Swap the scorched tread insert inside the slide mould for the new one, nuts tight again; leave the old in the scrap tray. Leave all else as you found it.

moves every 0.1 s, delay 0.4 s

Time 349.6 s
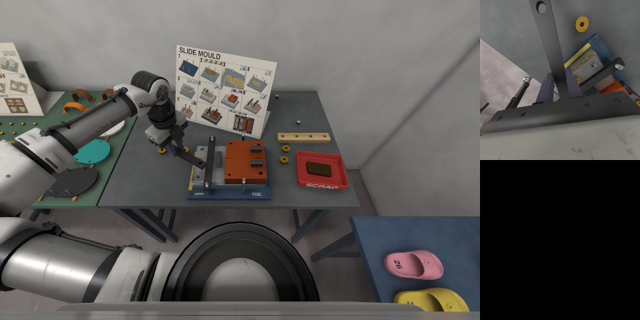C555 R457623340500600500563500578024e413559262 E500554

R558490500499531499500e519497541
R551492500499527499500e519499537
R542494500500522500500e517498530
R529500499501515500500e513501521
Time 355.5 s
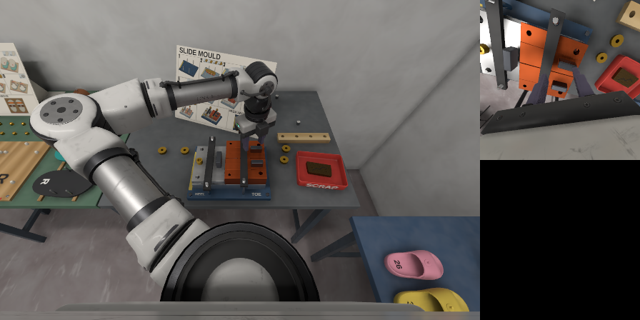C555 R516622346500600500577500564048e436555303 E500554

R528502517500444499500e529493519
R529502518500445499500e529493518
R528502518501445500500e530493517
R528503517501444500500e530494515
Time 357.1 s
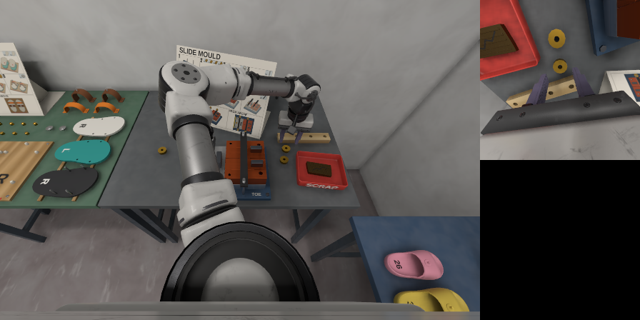C555 R550644366500600500401500517048e473558326 E500554

hold
R500507500
R500515500
R500521500
R500521501e502510502
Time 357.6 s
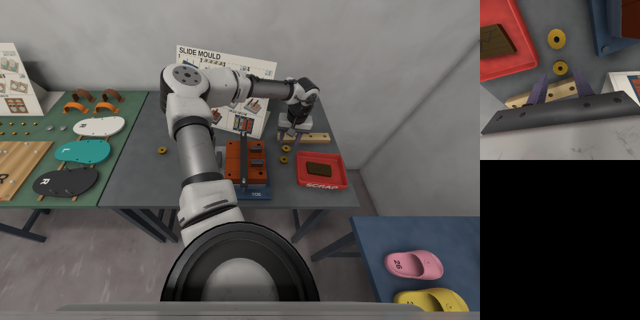C555 R550645366500600500401500517048e473558326 E500554

R500516500e503507502
R500510500e502503501
R500506500
hold
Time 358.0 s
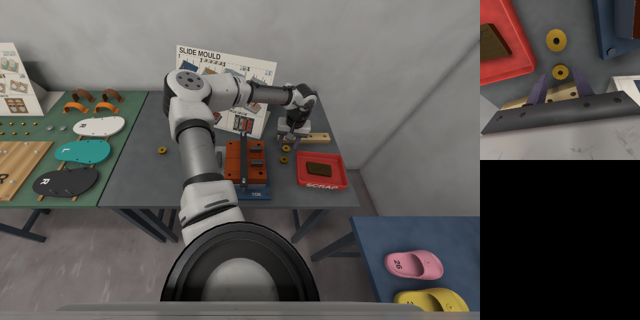C555 R550652366500600500401500517048e473563327 E500554

R500500500
R500499500500500500460
R500499500500500500460
R500500500500500500460
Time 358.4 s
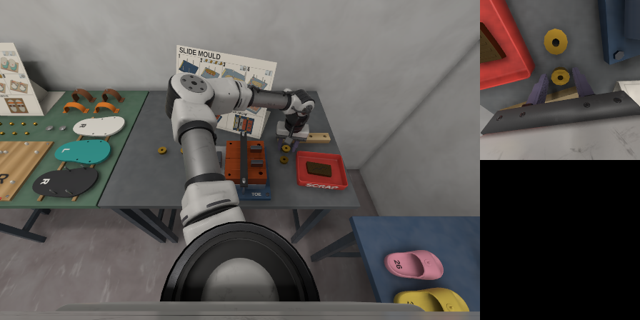C555 R550655366500600500401500517048e474564328 E500554

hold
hold
R500500500500500500465
hold
hold
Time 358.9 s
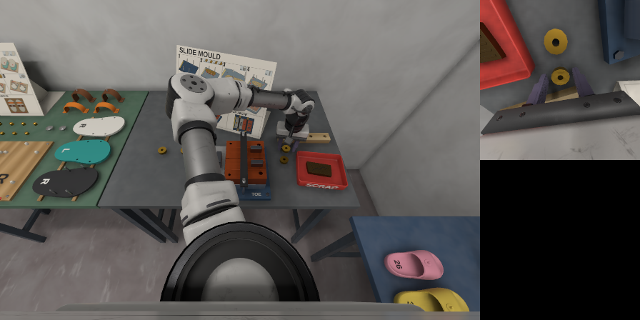C555 R550655366500600500401500517042e474564328 E500554

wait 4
R500489500
R499477499500499500500
R497460496500497500500e491477493
R492448492500493500500e487468489
R486444484500485500500e480462483
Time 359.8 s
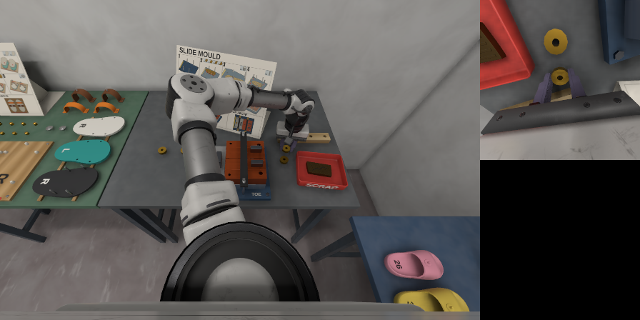C555 R550655366500600500401500517031e474563327 E500554

R478449475499477500500e472471480
R470460465499470500500e460486476
R465470459499464499500e453495472
R461478455499459499500e451502469
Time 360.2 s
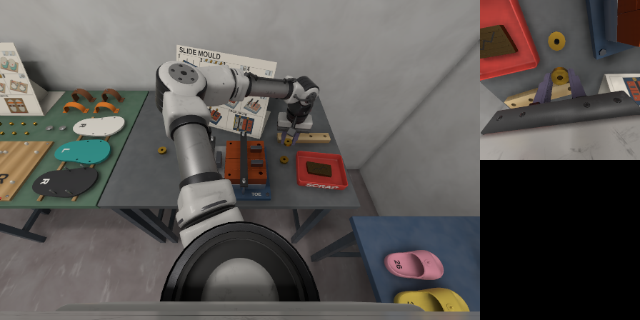C555 R548637364500600501400500510031e468551323 E500554

R460481454499458500500e453500465
R459483453499457500500e454503461
R459484453499457500500e457499456
R461485455499459500500e462492452
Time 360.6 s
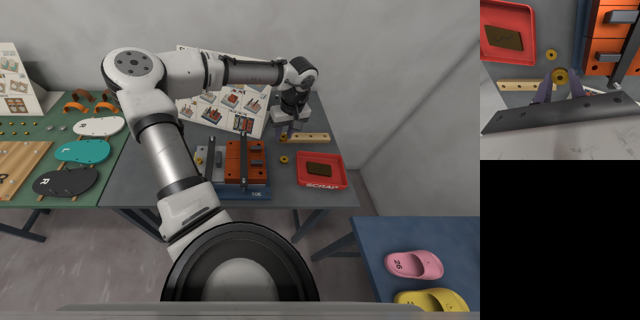C555 R535621349501600500406501465031e450547312 E500554

R464485458499463500500
R471488465499469500500
R476491472499475500500
R484499481500483500500
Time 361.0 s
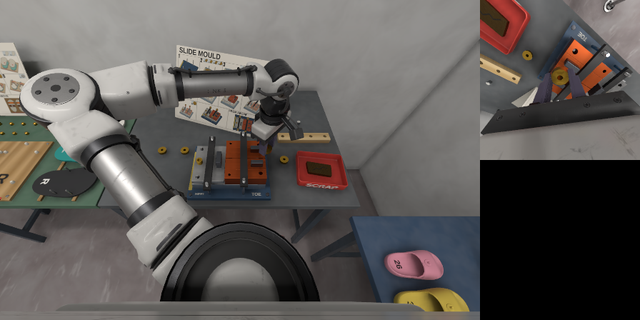C555 R518614330501600500443501418031e432546294 E500554

R491506489500489500500
R496510495
R498510499
R500507500
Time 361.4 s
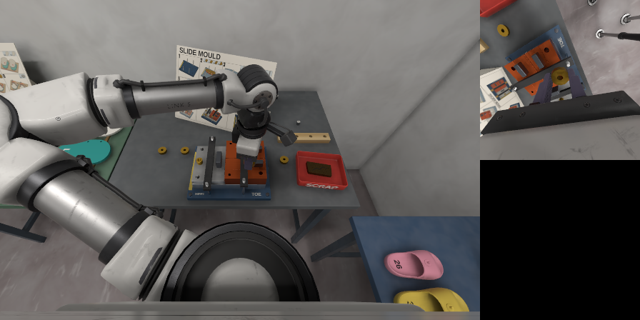C555 R506609317501600500481500402031e424542278 E500554

R500504500
hold
hold
hold
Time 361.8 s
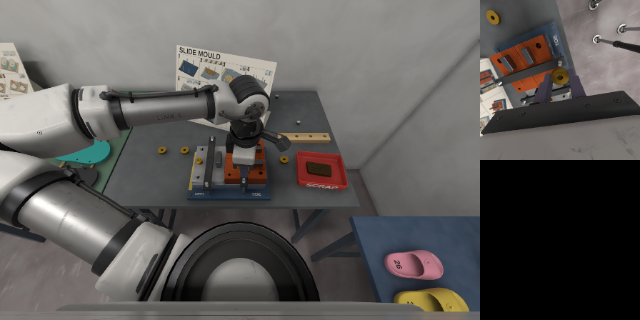C555 R504613315500600500487500401031e423543277 E500554

R500510500
R500520500e501504505
R500523500
R500519500
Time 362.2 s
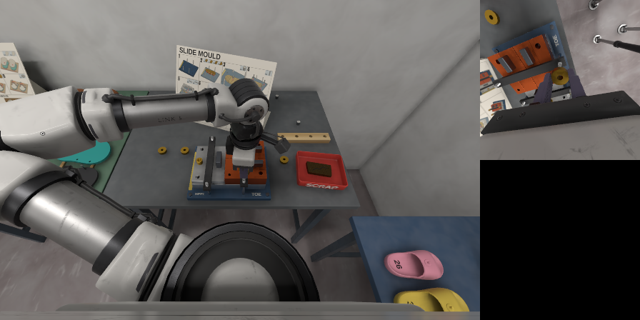C555 R504614315501600500487500401031e423543277 E500554

R500515500
R500511500
R500509500
R500508500
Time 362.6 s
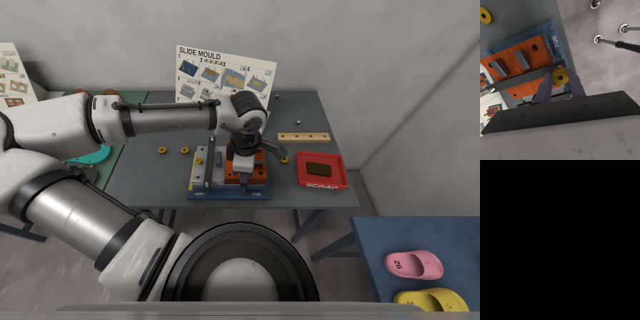C555 R504622315500600500487500401031e423546279 E500554

R500505500
hold
hold
R500502499500524500500
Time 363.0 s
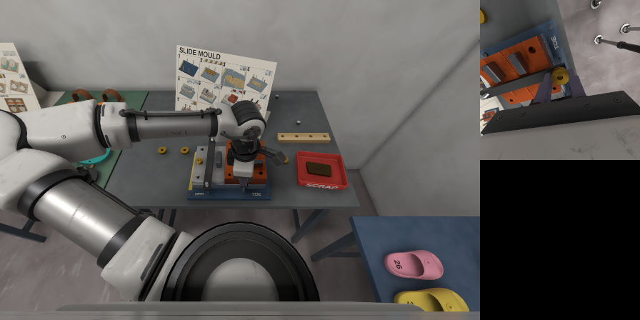C555 R504626315500600500487500401031e423548280 E500554

R500501499500547501500e498509502
R500501499500559501500
R500501499500560501500e498512502
R500501499499560501500
R500501499499560501500e497511502
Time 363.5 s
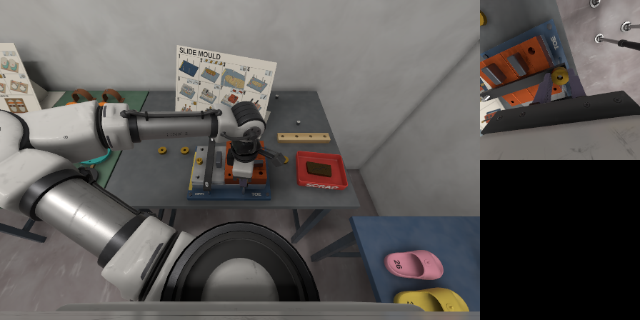C555 R504626315500600500466500406031e422550281 E500554

R500501499499561501500
R500501499499561501500e499511503
R500501499499560501500
R500501499500560501500e499507501
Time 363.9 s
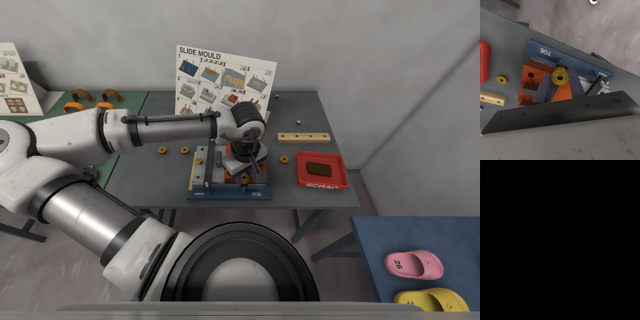C555 R504626315500600500407500463031e421555281 E500554

R500501499500561501500
R500501499500561501500
R500501500500560501500e499509502
R500501500500560501500
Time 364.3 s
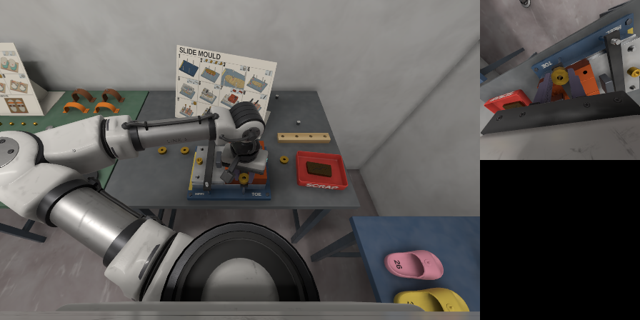C555 R504626315501600500411501546031e420560281 E500554

R500501500500560501500
R500501500500560501500e500506502
R500501500500560501500
R500501500500561501500
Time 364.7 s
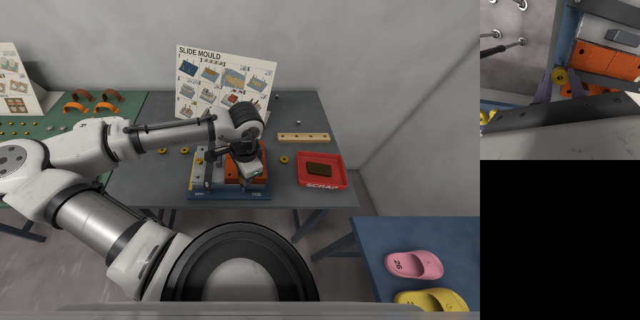C555 R504626315501600500477501597031e420564282 E500554

R500501500500561501500e501508503
R500501500500560501500
R500501500500560501500e499505501
R500501500500560500500
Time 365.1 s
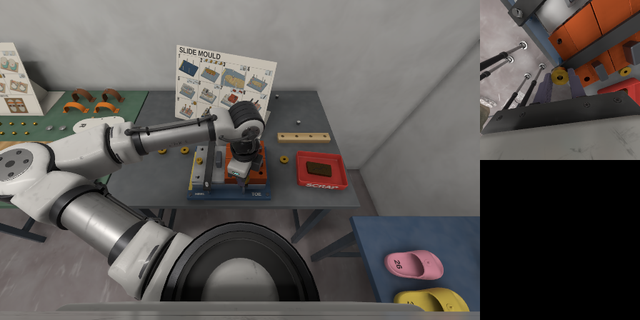C555 R504626315500600499558500581031e419567282 E500554

R500501500500560501500
R500501500500560501500e502506503
R500501500500560500500
R500501499500556500512e501504500
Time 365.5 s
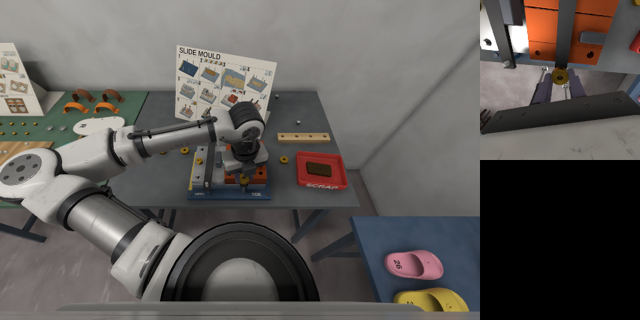C555 R504627315500600500600500509031e419570283 E500554

R500501500500536501500
hold
R500501500500502500500
hold
